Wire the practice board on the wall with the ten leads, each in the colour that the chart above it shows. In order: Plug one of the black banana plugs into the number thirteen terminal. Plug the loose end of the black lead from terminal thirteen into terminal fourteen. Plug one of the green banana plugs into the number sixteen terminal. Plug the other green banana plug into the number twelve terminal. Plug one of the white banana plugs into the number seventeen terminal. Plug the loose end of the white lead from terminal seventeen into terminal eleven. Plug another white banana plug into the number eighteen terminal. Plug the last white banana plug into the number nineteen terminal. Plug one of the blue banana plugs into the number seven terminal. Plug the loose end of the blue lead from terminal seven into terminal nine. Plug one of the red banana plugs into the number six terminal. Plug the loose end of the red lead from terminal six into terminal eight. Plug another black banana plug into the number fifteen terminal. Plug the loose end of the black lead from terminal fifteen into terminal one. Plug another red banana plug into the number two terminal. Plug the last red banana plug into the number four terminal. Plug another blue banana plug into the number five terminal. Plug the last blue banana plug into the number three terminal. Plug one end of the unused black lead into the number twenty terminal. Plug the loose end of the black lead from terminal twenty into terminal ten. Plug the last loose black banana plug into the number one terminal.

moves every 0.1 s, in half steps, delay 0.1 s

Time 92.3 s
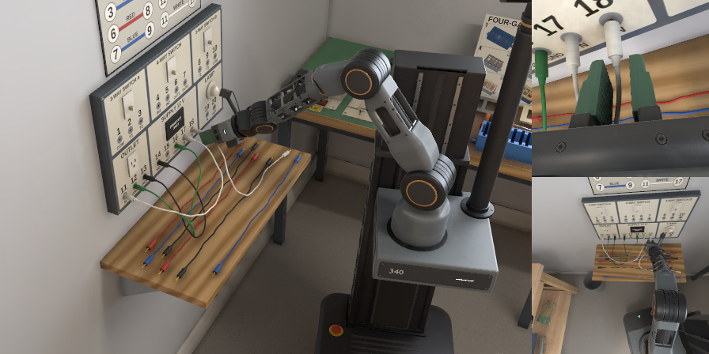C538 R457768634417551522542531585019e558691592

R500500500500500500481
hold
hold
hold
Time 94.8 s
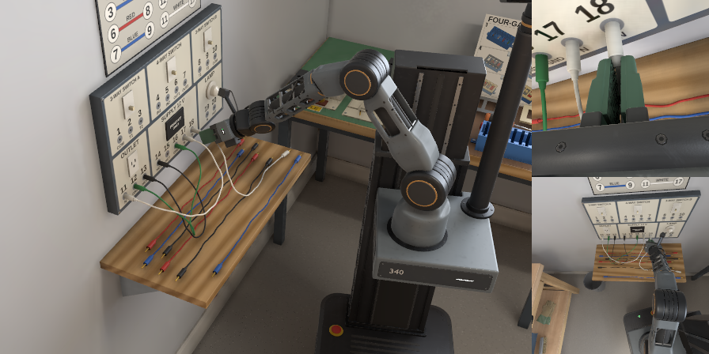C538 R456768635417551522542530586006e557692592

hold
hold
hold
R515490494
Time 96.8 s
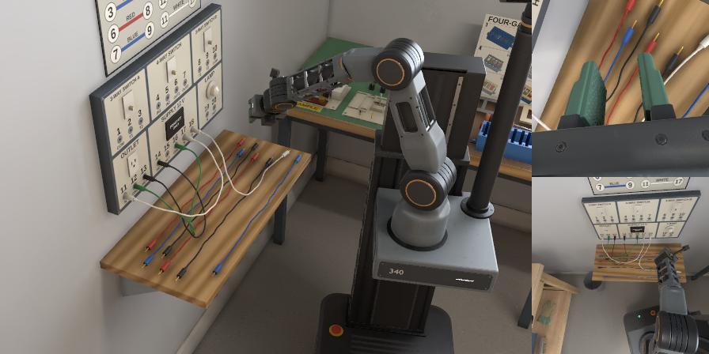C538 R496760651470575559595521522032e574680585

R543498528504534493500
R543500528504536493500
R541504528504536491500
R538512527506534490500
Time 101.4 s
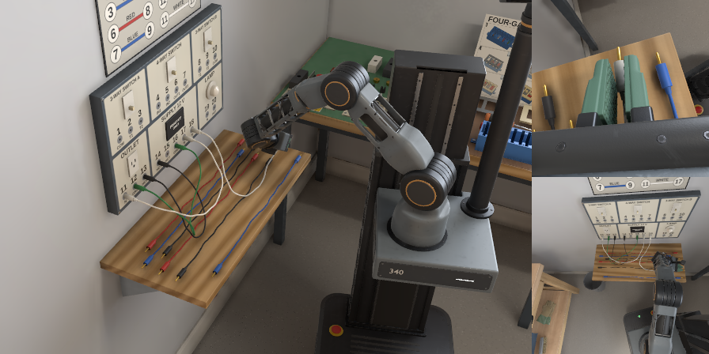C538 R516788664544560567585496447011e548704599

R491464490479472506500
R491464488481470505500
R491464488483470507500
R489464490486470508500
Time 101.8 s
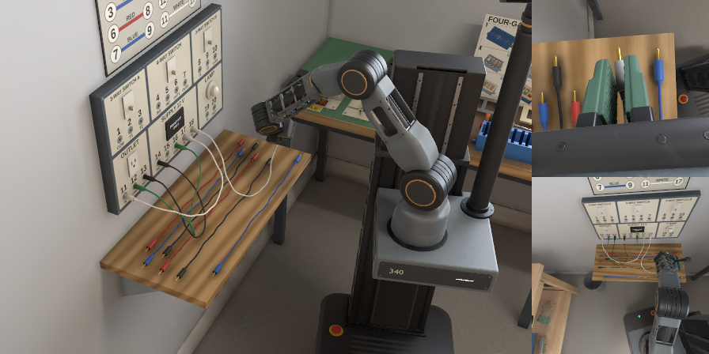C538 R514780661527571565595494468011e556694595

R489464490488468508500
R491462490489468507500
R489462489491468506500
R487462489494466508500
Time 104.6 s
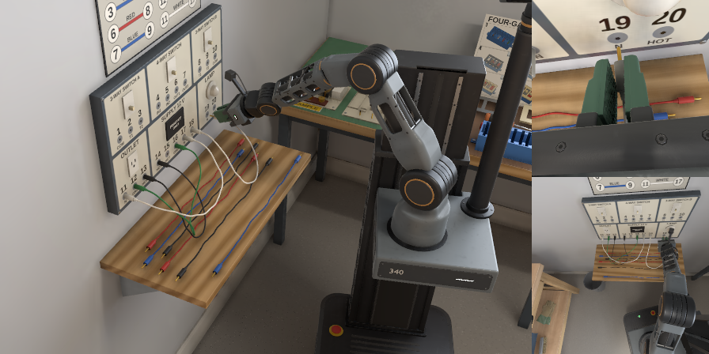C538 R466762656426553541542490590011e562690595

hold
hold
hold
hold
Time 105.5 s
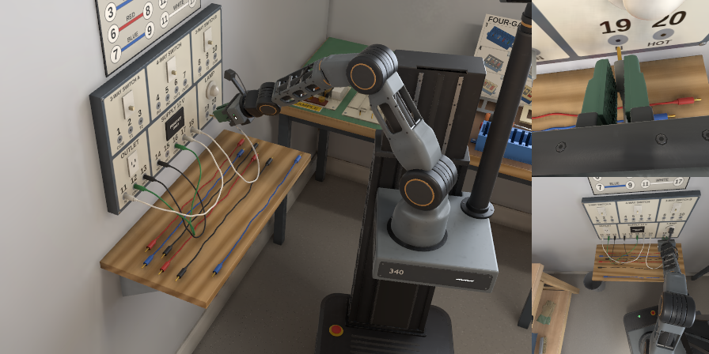C538 R466762656426553541542490590011e562690596

R489500505
R487500506
R490500503
hold
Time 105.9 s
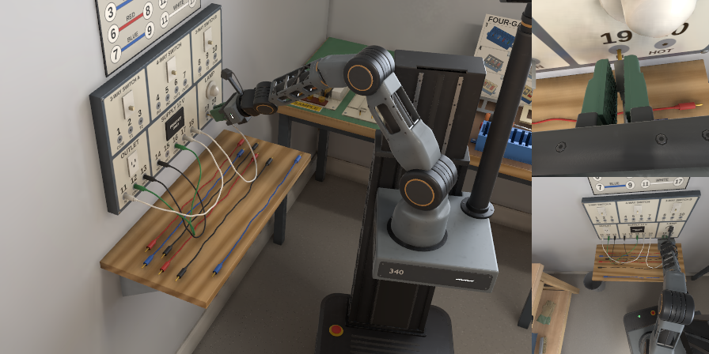C538 R463762657426553541542489590011e560691596

hold
R488500503
R481502505
R479502506501500502500
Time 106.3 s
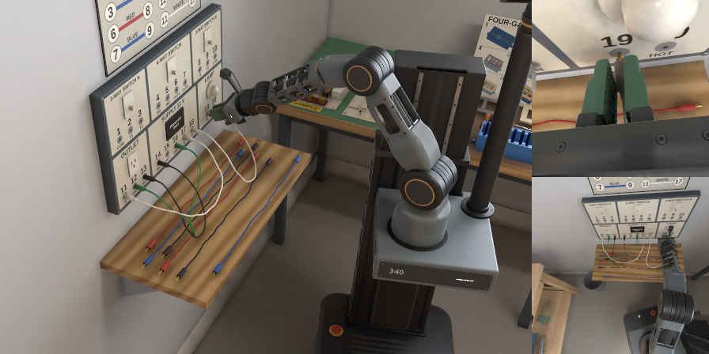C538 R462762658426554541542489590011e559692597

R481502505501500504500
R477502508
R477502508501498504500
R479502508
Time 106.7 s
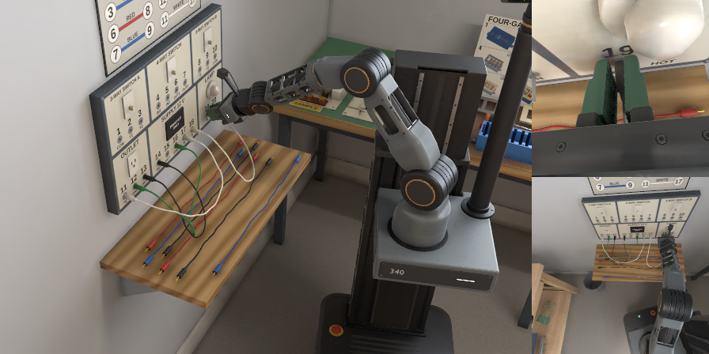C538 R460762658426553542543489590011e558693597

R477502508
hold
R479502508
R486502504
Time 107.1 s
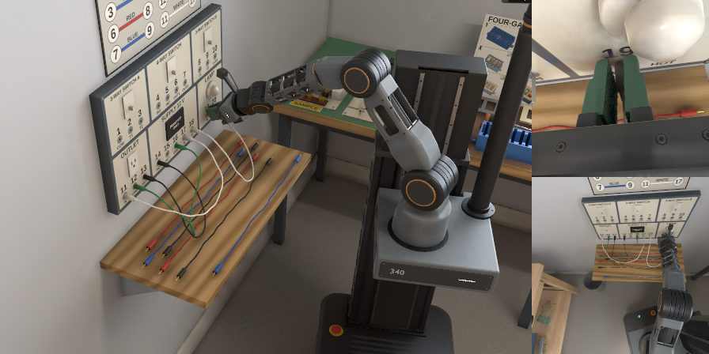C538 R460762658426553541543489590010e558694597

R494500500501498502500
R499500498500498500500
R503500495
hold
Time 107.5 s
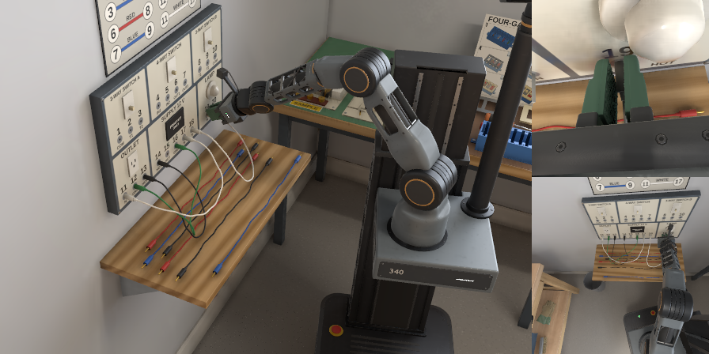C538 R460762658426553541542489590010e558693597

R503500497500500500500
hold
hold
R503500497500500500510
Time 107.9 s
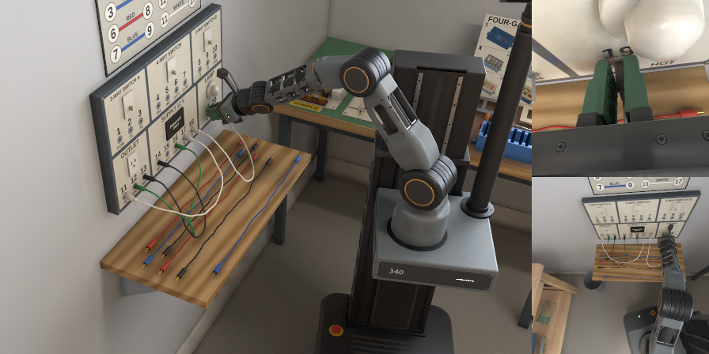C538 R460762658426553541542489590010e558693597

R503500497500500500507
hold
hold
hold
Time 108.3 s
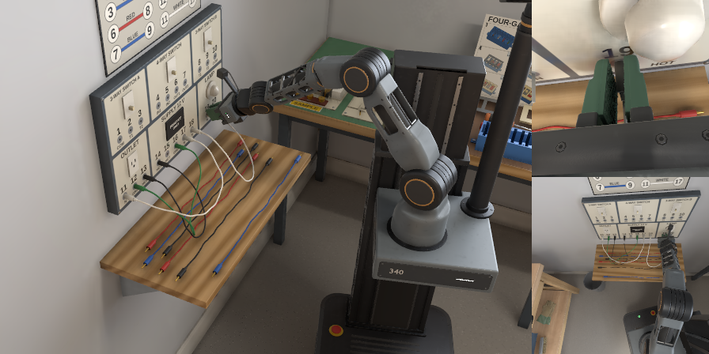C538 R460762658426553541542489590011e558693597

hold
R505498497
R527488486
R553478473500498500506
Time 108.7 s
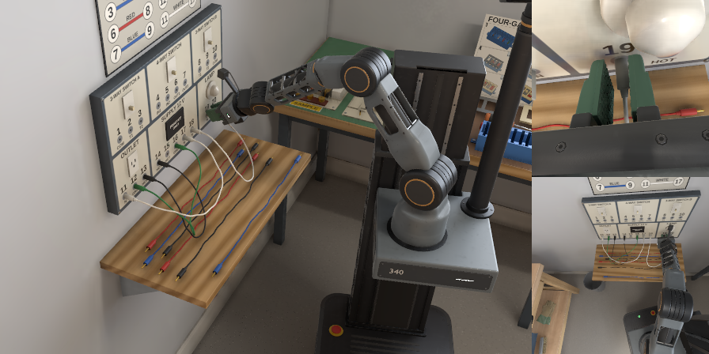C538 R461762658426553541542489590017e559692597

R568474453500496500500
R566476430499490498512
R546484409499482498500
R523492392500474500500
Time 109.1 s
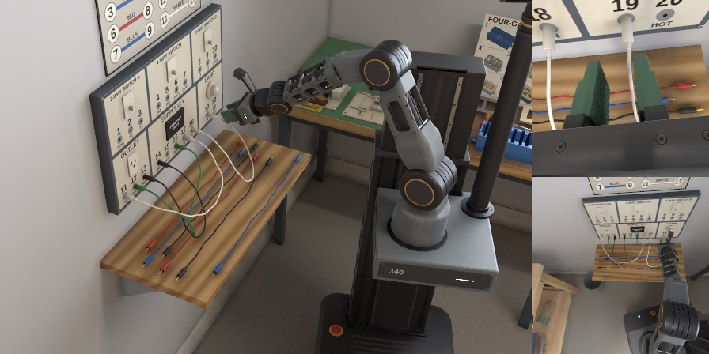C538 R474757648425553538539489591029e570683590

R508498384500468500500
R499502382500466500500
R495504381498464501500
R491504382498464501500
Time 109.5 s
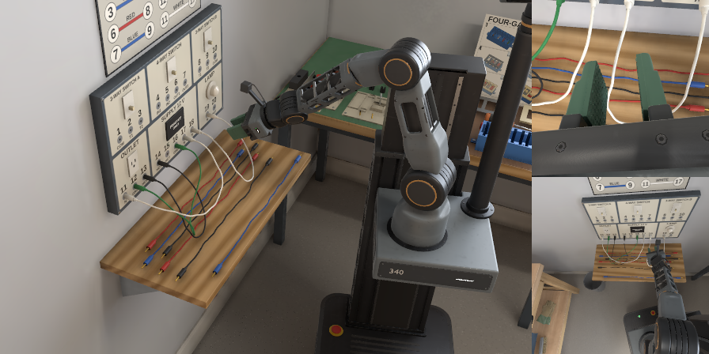C538 R477756624418553522518489598029e578678581

R485502384499464502500
R479502385499462502500
R470502390497462503500
R463502394497462503500
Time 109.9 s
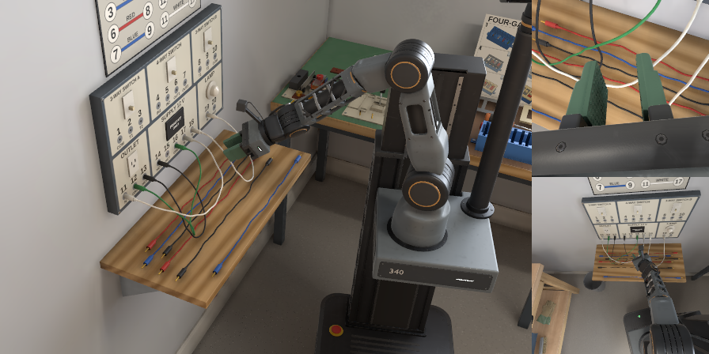C538 R474756599414552499492489599029e579677577

R458500397499462502500
R454500398499462502500
R450500400497462505500
R450502398497462505500
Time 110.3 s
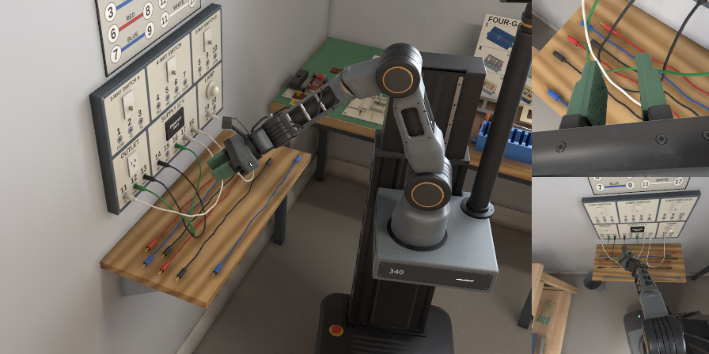C538 R465756577417550475465490593029e572680575

R450500398499462504500
R450502398499462504500
R448510400501462504500
R446524407501464502500
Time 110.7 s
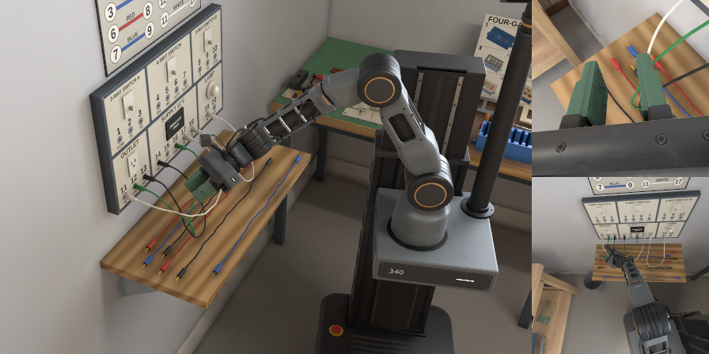C538 R454756555426547452441489580029e561685572

R446550430499470498500
R449576458500476494500
R455594485502480491500
R458600507503484489500
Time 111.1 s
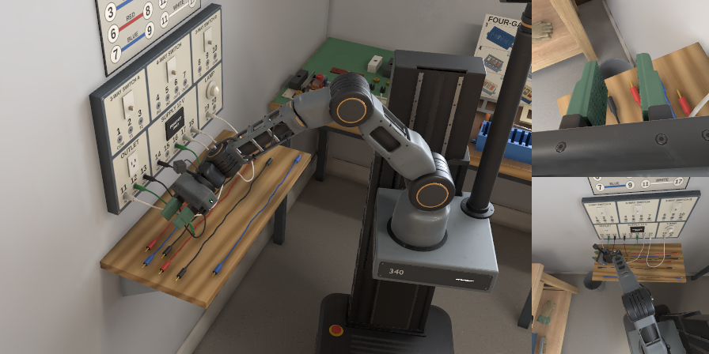C538 R442766539439548437425490565029e545698570

R454596521502490491500
R449584524501494496500
R452560523
R460538519502500499500
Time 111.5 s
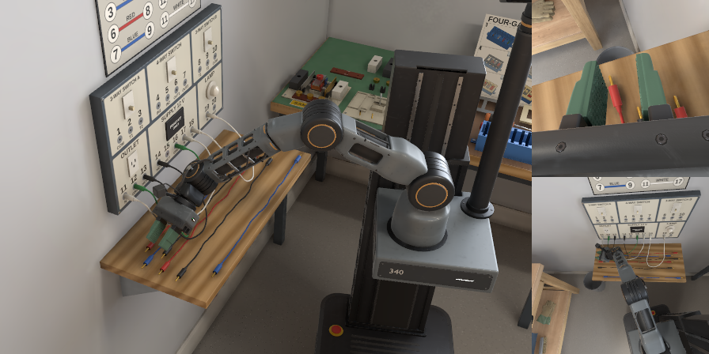C538 R432786542448553433418493557029e531717572

R476518511
hold
hold
hold
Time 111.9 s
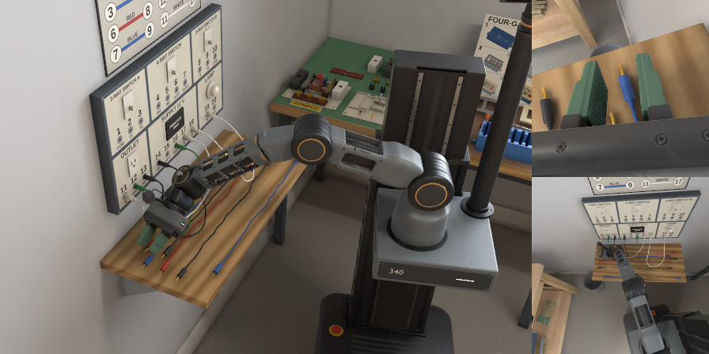C538 R426791545448553433418493557029e527726573

R497520503498500501489
R497538503
R499540502
R499528502
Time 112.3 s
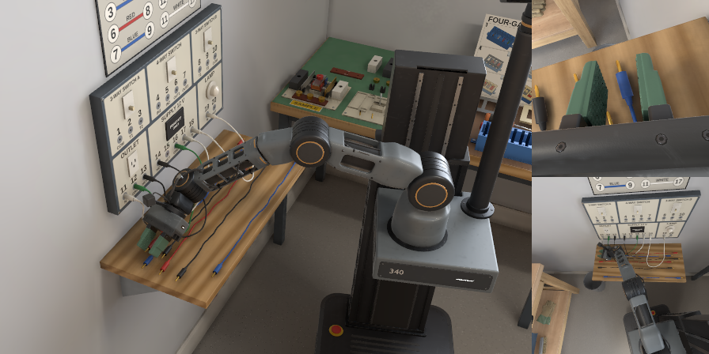C538 R426794545448553433418493557029e527729574

R501520502
R500518500
hold
R499506498500500500481
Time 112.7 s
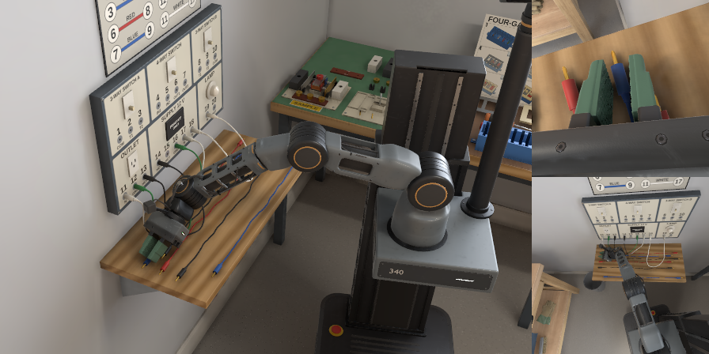C538 R426800546448553433418493557019e526732574

hold
hold
hold
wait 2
R509480495
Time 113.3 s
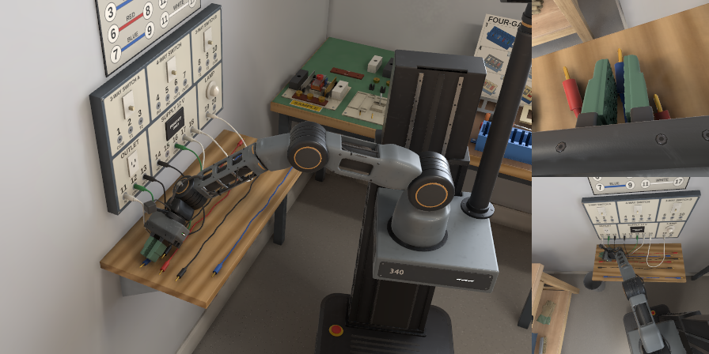C538 R426800546448553433418493557011e526732574

R522454490499500498500
R550432486501504489500
R575434486503508479500
R592444488503510472500
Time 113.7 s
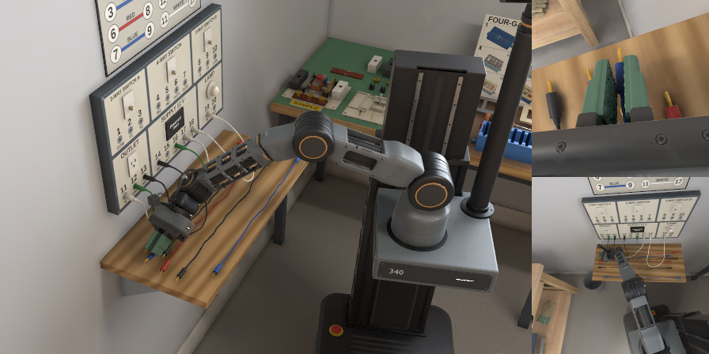C538 R432792544449555434419495559011e530720573

R601454491502512468500
R606462500504514468500
R608468508504514470500
R603468522505518474500
